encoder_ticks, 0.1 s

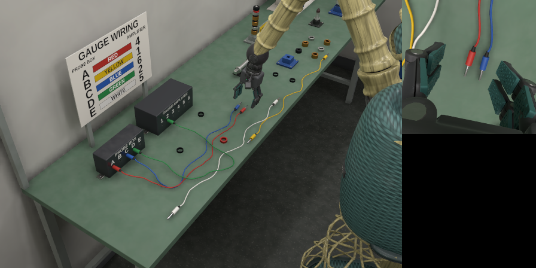R joints 155 12 -21 127 -6 -17 95, 564 -445 86, 13 -7 -99, 91 -39 15, 74. Torso joints 589. Base. Camera 454 1111 1226, 15 -74 -65, -98 -19 0
3812,2180,1808,3497,1981,1857,3130,74,589,0,0,2048

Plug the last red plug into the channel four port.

3765,2203,1828,3444,1988,1784,3122,34,589,0,0,2048
